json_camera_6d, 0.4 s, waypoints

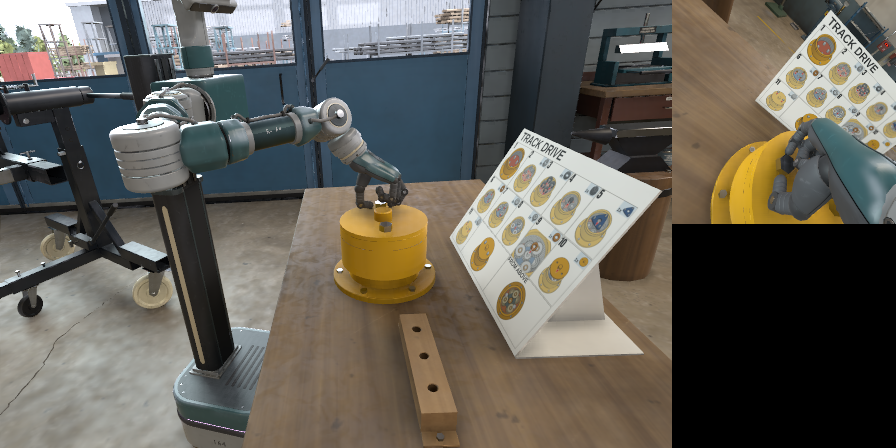R 96 -30 861, 4 92 39, 100 -6 3, 16, tips 17 25 107, 17 69 108, 7 43 74, -10 40 66, -22 40 59. Base. Camera 453, -6 -91 -40
{"arm": {"position": [0.096, -0.030, 0.861], "rotation": [-0.054, -0.388, 0.920, 0.998, -0.058, 0.034], "gripper": 0.016, "thumb": [0.017, 0.025, 0.107], "index": [0.017, 0.069, 0.108], "middle": [0.007, 0.043, 0.074], "ring": [-0.010, 0.040, 0.066], "little": [-0.022, 0.040, 0.059]}, "base": [0.000, 0.000, 0.000]}

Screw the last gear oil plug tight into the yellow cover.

{"arm": {"position": [0.097, -0.032, 0.862], "rotation": [-0.696, -0.256, 0.670, 0.716, -0.316, 0.623], "gripper": 0.010, "thumb": [0.017, 0.030, 0.107], "index": [0.017, 0.064, 0.108], "middle": [0.007, 0.043, 0.074], "ring": [-0.010, 0.040, 0.066], "little": [-0.022, 0.040, 0.060]}, "base": [0.000, 0.000, -0.001]}
